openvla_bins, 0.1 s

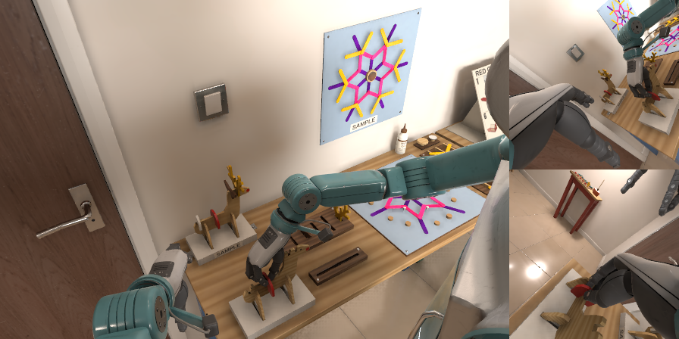R 30 249 844, 7 79 61, -87 36 -35, 3, tips 16 39 124, 21 57 126, 4 57 126. L -125 212 644, 5 62 79, 8 78 -62, 96, tips 15 12 123, 21 -106 124, 4 -106 125. Base. Camera 833, -7 -80 -60

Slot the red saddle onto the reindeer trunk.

128 128 128 128 128 128 15 128 127 128 128 129 128 128 129 128 128 128 128 128 128 128 255 128 128 128 128 128 128 128 128 128 128 128 128
